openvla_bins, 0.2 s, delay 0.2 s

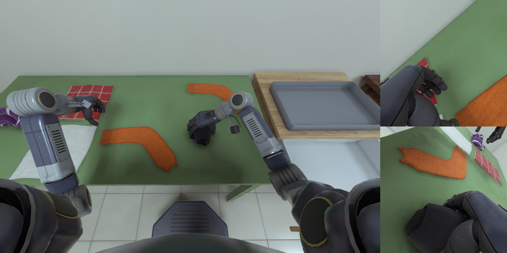R 54 29 683, -9 55 83, -100 -5 -7, 91, tips 15 -6 124, 21 100 125, 4 100 126, -13 101 122, -28 100 105. L -374 -41 602, 0 55 83, 0 83 -55, 53, tips 15 -13 125, 21 -81 126, 4 -81 125, -13 -81 122, -27 -83 109. Base. Head 0 56. Camera 1411, 0 -56 -83

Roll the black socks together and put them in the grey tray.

127 129 129 128 128 128 194 128 137 128 128 119 128 128 121 128 128 121 128 128 121 131 128 128 128 128 128 128 140 128 128 128 128 128 128 128 128 128 128 128 128 128 128 128 128 128 128 128 128
